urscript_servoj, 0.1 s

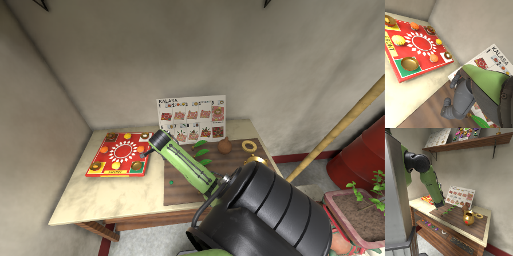R joints 11 19 105 -89 22, 506 -308 897, -12 -8 -99, 91 -40 -8, 16, tips 17 25 107, 17 69 108, 6 44 74, -10 40 66. Torso joints 773. Base. Head -50 45. Camera 103 -63 1531, 46 -54 -71, -77 -64 0
servoj([0.1922, 0.3244, 1.8304, -1.5460, 0.3848])
rq_move(212)
set_thumb([0.017, 0.025, 0.107])
set_index([0.017, 0.069, 0.108])
set_middle([0.006, 0.044, 0.074])
set_ring([-0.010, 0.040, 0.066])
set_torso([0.773])
set_base([0.000, 0.000, 0.0000])
set_head([-0.8720, 0.7837])

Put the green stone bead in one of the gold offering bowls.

servoj([-0.0205, 0.3135, 1.9052, -1.3536, 0.4413])
set_thumb([0.017, 0.025, 0.106])
set_middle([0.006, 0.043, 0.073])
